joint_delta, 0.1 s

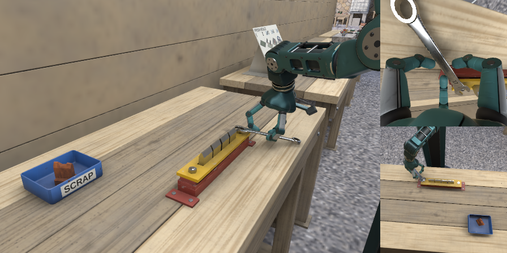R joints 55 -9 92 -26 -72 -94, 231 -228 27, 26 8 -96, 65 72 24, 37, tips 0 -27 136, 23 13 136, -23 13 136. Torso joints 839. Base. Camera 341 563 389, 13 -91 -40, -99 -15 1

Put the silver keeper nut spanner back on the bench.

R500500500500500500483t500510500i491495500m509495500 B500500500
